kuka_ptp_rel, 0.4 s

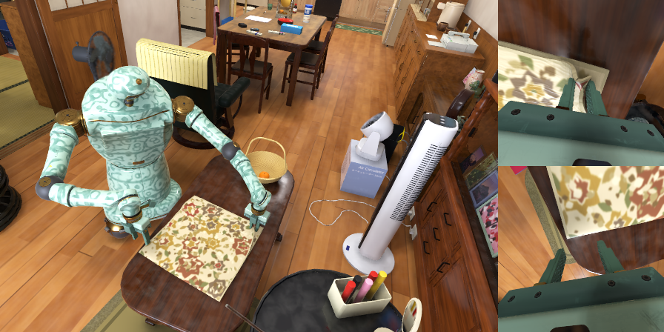R joints 101 23 -82 88 100 -100 -33, 653 -72 575, 10 8 -99, 78 62 13, 56. L joints 86 37 -51 44 93 -100 -21, 702 428 483, -4 -3 -100, 79 62 -5, 20. Torso joints 13. Camera 1501 -81 1598, -69 38 -62, 42 90 9

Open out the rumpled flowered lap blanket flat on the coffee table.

L: PTP_REL {A1 0.19, A2 -0.33, A3 -0.09, A4 -0.50, A5 -0.30, A6 0.09, A7 -0.21}
L: GRIP(6.9)
